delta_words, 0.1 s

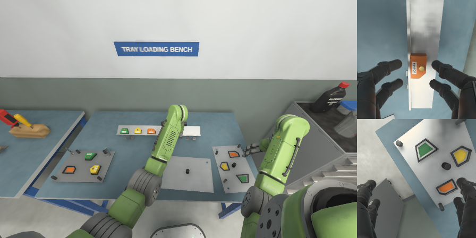R 416 608 312, 0 100 0, -88 0 47, 126, tips 18 -74 147, 18 74 147, -18 74 147, -18 -74 147. L -4 621 512, 0 92 39, 3 -39 92, 47, tips 18 32 147, 18 -31 146, -18 -31 146, -18 31 146. Base. Camera 746, 0 71 70, 100 0 0

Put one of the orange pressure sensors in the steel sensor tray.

R right 0m500500500r500500500 L down 5 away 3 tipaway 0 close 1t500500499i500500500m500500500r500499500 B500500500
